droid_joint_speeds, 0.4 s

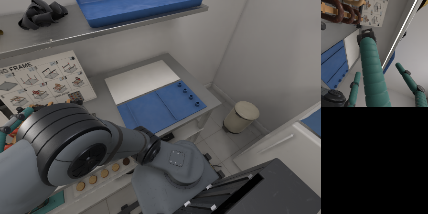R joints -42 -71 16 97 -126 163 -91, 306 328 336, 90 -30 -31, 42 75 50, 128. Torso joints 704. Base. Camera 4 132 668, 51 -30 -81, -50 -87 0

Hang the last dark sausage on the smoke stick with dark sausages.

done
